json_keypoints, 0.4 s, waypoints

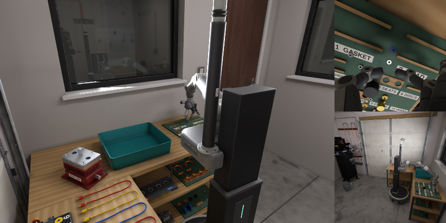R 754 -285 69, -1 -3 -100, 44 -90 2, 27, tips 0 -29 157, 30 125 157, 0 21 160, -30 119 162. Base. Camera -620 625 753, 84 -41 -35, -44 -90 0
{"arm": {"points": [755.3, -281.5, 189.2, 743.4, -264.2, 68.8, 764.0, -306.0, 69.8], "thumb": [0.0, -28.6, 157.4], "index": [30.3, 124.7, 156.8], "middle": [0.0, 21.3, 160.1], "ring": [-30.3, 118.9, 162.0]}, "base": [0.0, 0.0, 0.000]}

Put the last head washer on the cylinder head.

{"arm": {"points": [750.3, -284.3, 188.2, 742.6, -265.3, 68.2, 757.8, -302.6, 68.1], "thumb": [0.0, -26.5, 157.9], "index": [30.3, 124.1, 157.2], "middle": [0.0, 18.2, 159.9], "ring": [-30.3, 123.6, 157.4]}}
